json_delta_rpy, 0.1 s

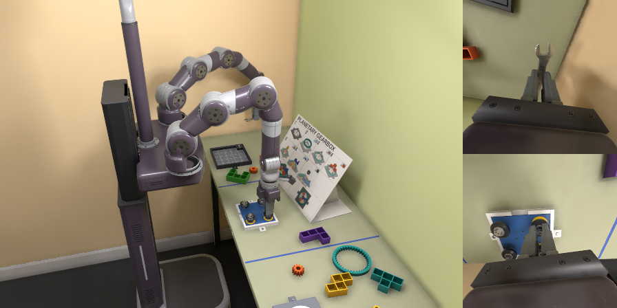R 367 -236 56, 0 1 -100, 13 -99 0, 12. L 513 445 120, -1 0 -100, -6 100 0, 13. Base. Camera -23 -1350 1040, 18 83 -52, 97 -23 -2

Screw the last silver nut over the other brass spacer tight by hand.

{"right": {"position": {"x": -0.2, "y": -0.3, "z": 0.0}, "rotation": {"roll": 0.0, "pitch": 0.0, "yaw": -0.4}, "grip": 0.29}, "left": {"grip": 0.00}}
